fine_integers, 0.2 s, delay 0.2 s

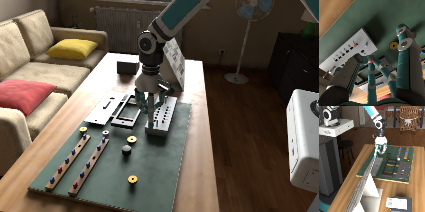R 598 -48 107, 0 0 -100, 98 18 0, 3, tips 0 -9 146, 89 -29 146, 6 8 148, -6 8 147, -93 -30 144. Base. Camera 300 638 591, 30 -79 -53, -92 -38 5
59802,-4839,10736,-20095,-24133,-56,339,0,-856,14599,8922,-2890,14552,619,812,14763,-621,823,14657,-9259,-2985,14399,0,0,0

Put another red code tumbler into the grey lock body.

56668,-12313,9794,-20113,-24141,32,0,0,431,13803,8915,-2878,14559,23,95,14256,170,-381,13773,-9061,-2949,14435,2,3,0
